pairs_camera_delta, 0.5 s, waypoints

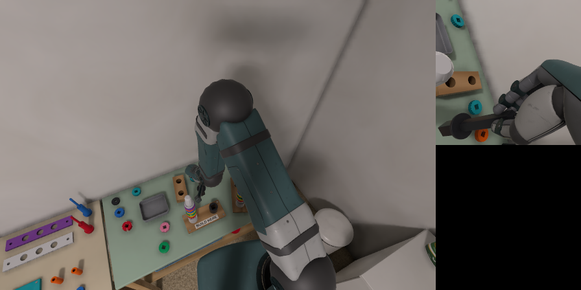R -84 147 927, 17 44 88, -77 -50 39, 6, tips 15 33 124, 24 52 125, 7 56 126. Base. Camera 1055, 0 -63 -78

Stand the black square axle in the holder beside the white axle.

position x=+62 y=+45 z=-17 rotation rx=-0.2 ry=+2.9 rz=+3.1 grip=-6 thumb thumb_x=+1 thumb_y=+10 thumb_z=-3 index index_x=-1 index_y=-3 index_z=-1 middle middle_x=-1 middle_y=-8 middle_z=-4 | base forward=+0 left=+0 turn_left=+0.0
